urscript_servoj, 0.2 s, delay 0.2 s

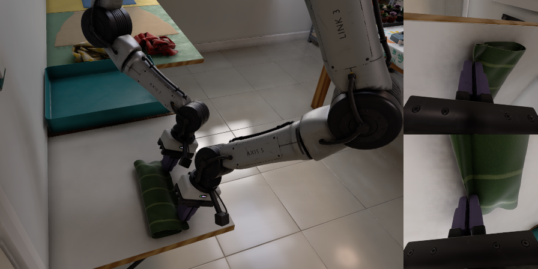R joints 14 3 -121 72 -7 -80 46, 75 5 22, 41 -10 -91, 88 -22 42, 3. L joints -23 29 -52 88 -32 -37 -24, 119 174 22, 41 -10 -91, 88 -22 42, 3. Torso joints 745. Base. Camera 371 590 677, -44 -63 -64, -84 55 4
servoj([0.2515, 0.0526, -2.1114, 1.2594, -0.1243, -1.3950, 0.8072]) # right
rq_move(248) # right
servoj([-0.4001, 0.5089, -0.9062, 1.5432, -0.5518, -0.6537, -0.4222]) # left
rq_move(248) # left
set_torso([0.745])
set_base([0.000, 0.000, 0.0000])

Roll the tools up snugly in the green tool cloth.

servoj([0.2536, 0.0582, -2.1096, 1.2882, -0.1251, -1.4179, 0.8028]) # right
rq_move(213) # right
servoj([-0.4098, 0.5205, -0.9059, 1.5699, -0.5483, -0.6664, -0.4261]) # left
rq_move(213) # left
set_base([0.000, 0.000, -0.0002])
